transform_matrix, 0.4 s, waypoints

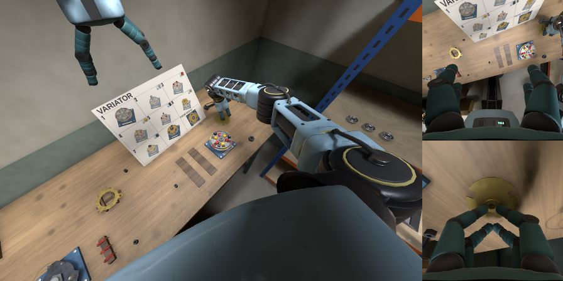R 584 -364 30, -7 -32 -95, 98 -22 0, 12, tips 18 -15 131, 19 13 131, -19 7 131, -19 -7 131. L 472 -3 454, 0 0 -100, 0 -100 0, 112, tips 19 66 131, 19 -66 131, -19 -66 131, -19 66 131. Base. Camera 116 -33 620, 49 -25 -83, -45 -89 0
right matrix: 0.208 0.976 -0.072 0.584 0.922 -0.220 -0.318 -0.364 -0.326 0.000 -0.945 0.030; gripper: 0.012; thumb: 0.018 -0.015 0.131; index: 0.019 0.013 0.131; middle: -0.019 0.007 0.131; ring: -0.019 -0.007 0.131
left matrix: 1.000 0.000 -0.001 0.472 0.000 -1.000 0.002 -0.003 -0.001 -0.002 -1.000 0.454; gripper: 0.112; thumb: 0.019 0.066 0.131; index: 0.019 -0.066 0.131; middle: -0.019 -0.066 0.131; ring: -0.019 0.066 0.131
base: 0.000 0.000 0.000

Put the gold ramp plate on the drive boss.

right matrix: 0.205 0.976 -0.075 0.582 0.922 -0.218 -0.320 -0.363 -0.328 -0.003 -0.945 0.047; gripper: 0.000; thumb: 0.018 0.008 0.120; index: 0.019 -0.020 0.112; middle: -0.019 -0.021 0.112; ring: -0.019 0.021 0.112
left matrix: 1.000 0.000 -0.001 0.473 0.000 -1.000 0.002 -0.004 -0.001 -0.002 -1.000 0.454
